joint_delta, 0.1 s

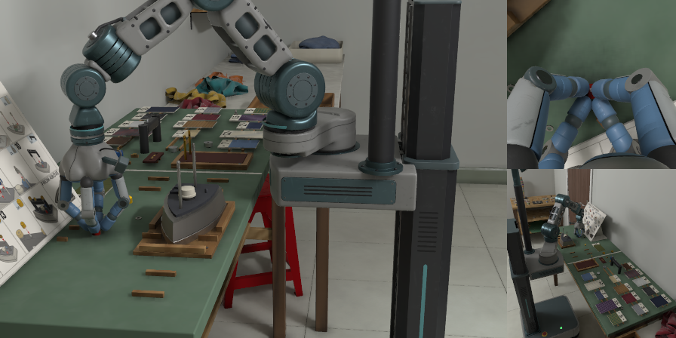R joints -67 34 32 100 0 48 21, 468 374 22, 1 0 -100, 98 21 1, 11, tips 0 -17 155, 13 0 153, 0 14 153, -12 0 154. Torso joints 581. Base. Camera -12 1470 493, 15 -94 -31, -99 -15 -2

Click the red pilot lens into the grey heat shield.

R500499506501500493500512t500495503i508500504m500508504r491500504 B500500500
